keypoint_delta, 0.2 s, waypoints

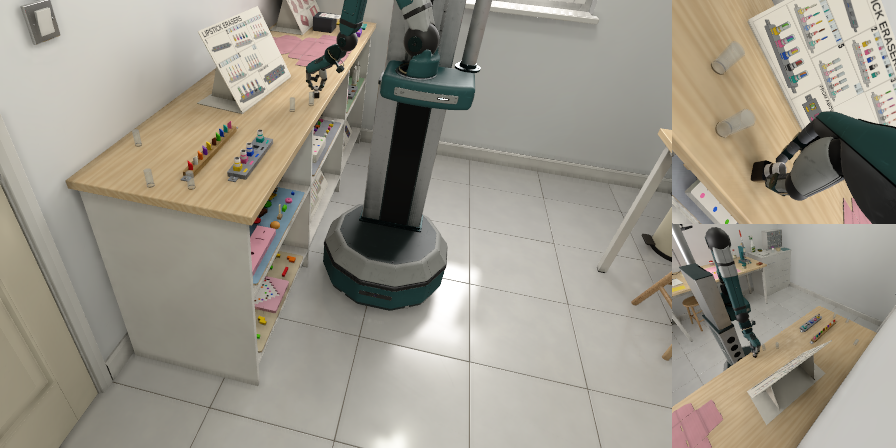R -33 682 1733, 5 96 28, -98 0 17, 6, tips 15 33 125, 16 63 126, 7 44 74. Base. Camera 1526, 4 62 79, 100 -6 0

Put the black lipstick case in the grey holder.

R500500500495500501504499499t500501499i500497499m500500500 B500500500
